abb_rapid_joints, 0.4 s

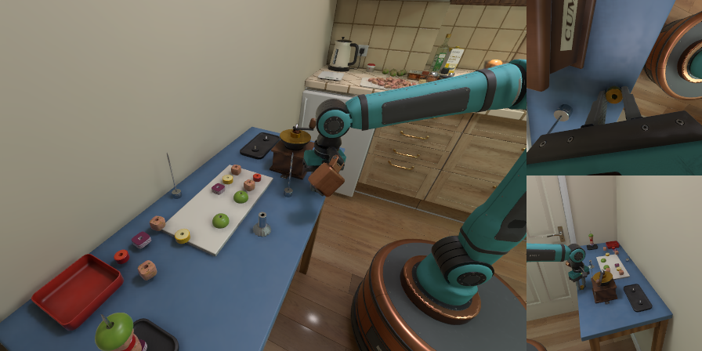R joints -11 -4 111 0 73 -105, 590 100 15, -1 0 -100, -90 -43 0, 27. Camera 572 711 475, 25 -77 -59, -94 -33 3
MoveAbsJ [-10.6,-4.5,111.3,0.2,73.3,-105.2], vmax, fine, tool0;
g_MoveTo 26.9;

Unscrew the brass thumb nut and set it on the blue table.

MoveAbsJ [-10.6,-4.4,111.4,0.2,73.1,-105.2], vmax, fine, tool0;
g_MoveTo 44.8;
